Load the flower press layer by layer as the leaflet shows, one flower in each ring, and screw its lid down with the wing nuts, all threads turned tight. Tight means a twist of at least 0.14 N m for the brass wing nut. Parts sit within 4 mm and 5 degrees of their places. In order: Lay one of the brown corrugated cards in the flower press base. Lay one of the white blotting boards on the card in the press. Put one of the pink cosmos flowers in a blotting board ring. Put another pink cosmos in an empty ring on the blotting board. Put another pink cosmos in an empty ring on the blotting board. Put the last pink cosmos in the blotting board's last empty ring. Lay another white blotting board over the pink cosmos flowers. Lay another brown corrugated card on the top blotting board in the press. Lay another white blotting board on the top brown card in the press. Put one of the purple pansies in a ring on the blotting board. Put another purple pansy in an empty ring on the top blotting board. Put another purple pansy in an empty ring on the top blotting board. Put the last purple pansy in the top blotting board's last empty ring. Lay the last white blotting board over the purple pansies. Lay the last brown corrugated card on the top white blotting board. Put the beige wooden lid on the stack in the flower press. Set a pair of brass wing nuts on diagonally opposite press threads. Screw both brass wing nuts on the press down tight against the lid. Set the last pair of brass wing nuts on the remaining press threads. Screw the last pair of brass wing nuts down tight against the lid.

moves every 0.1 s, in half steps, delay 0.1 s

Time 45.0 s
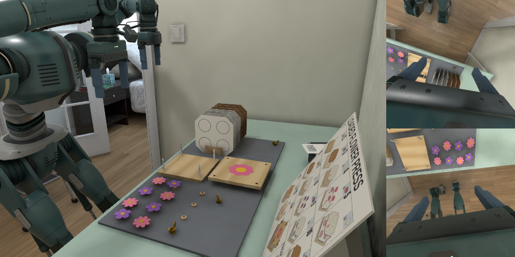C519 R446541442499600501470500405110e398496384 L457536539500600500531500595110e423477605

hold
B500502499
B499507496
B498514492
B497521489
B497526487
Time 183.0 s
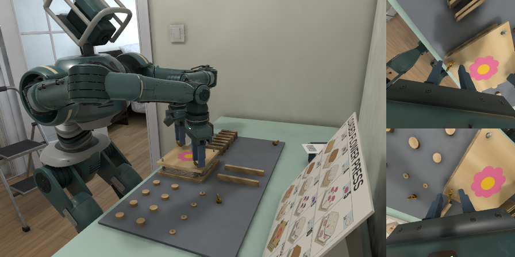C519 R501602453499600500457500590039e442528409 L485599496500600500542500409039e513553565

R501500498500390500500 L500500500500390500500
R500500500500390500500e499506497 L500500500500390500500
R500500500500390500500 L500500500500388500500e500500500
R500500500500390500500 L500500500500388500500
R500502500500390500500 L500500500500390500500
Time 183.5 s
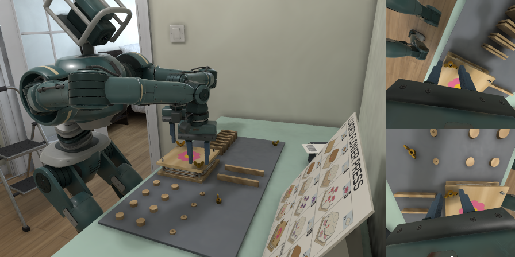C519 R501601453500600500400500508039e442531408 L485599496500600500600500492039e512555565

R500502500500390500500 L500500500499390502500e500500500
R500500500500390500500 L500500500499390502500
R500500500500414500500 L500500500500416500500
R500500500500458500500 L500500500500460500500
L500500500500490500500
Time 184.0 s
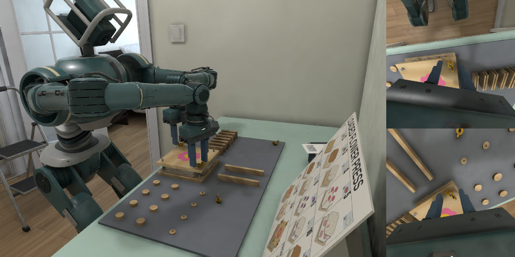C519 R501602453500600500431500427039e442535407 L485599496500600500569500572039e512555565

hold
R500500500499500502487 L500500500500500500487
hold
hold
hold
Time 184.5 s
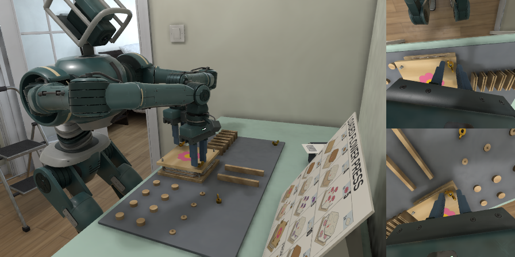C519 R501602453499600500433499426026e442535407 L485599496500600500568500573026e512555565

R500498500501526498474e501490503 L500500500500526500474
R500500500501570498500 L500500500500570500500
R500500500500600500500 L500500500500600500500
R500500500500610500500 L500500500500610500500
R500500500500610500500 L500500500500610500500
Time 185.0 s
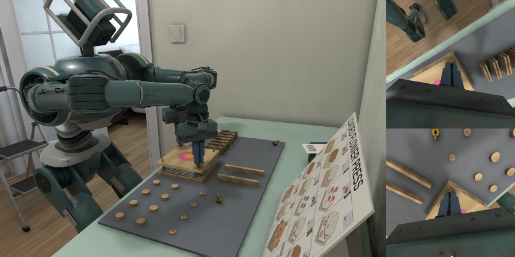C519 R501602453499600500404500473003e442533407 L485599496500600500596500527003e512555565

R500500500500610500500e500486504 L500500500500610500500
R499500502500610500500 L500500500501610498500
R499500502500610500500 L500500500501610498500
R499500502500610500500 L500500500500610500500e501490503
R499500502500612500500 L500500500500612500500
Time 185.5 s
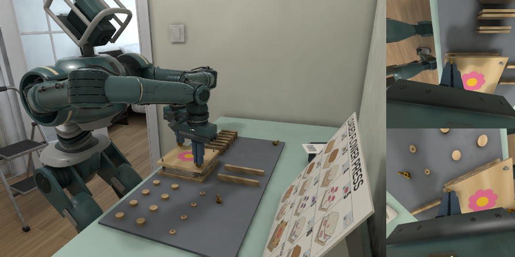C519 R501602453499600500428499569003e442531408 L485599496500600500572500430003e512555565

R500500500500606500500 L500500500500606500500
R500500500500596500500 L500500500500596500500
R500500500500574500500 L500500500500574500500
R500500500500546500500e501486507 L500500500500548500500
R500500500500524500511 L500500500500524500511
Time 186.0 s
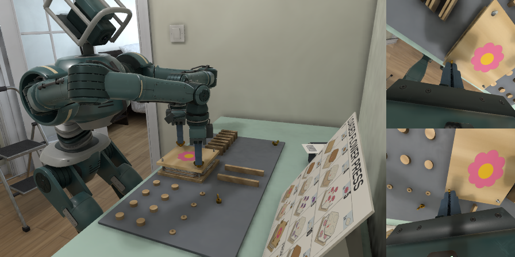C519 R501602453499600501504500600003e442528409 L485599496499600500496500400003e513553565

hold
hold
hold
R500500500500476500525 L500500500500476500525
R500500500500430500500 L500500500500430500500
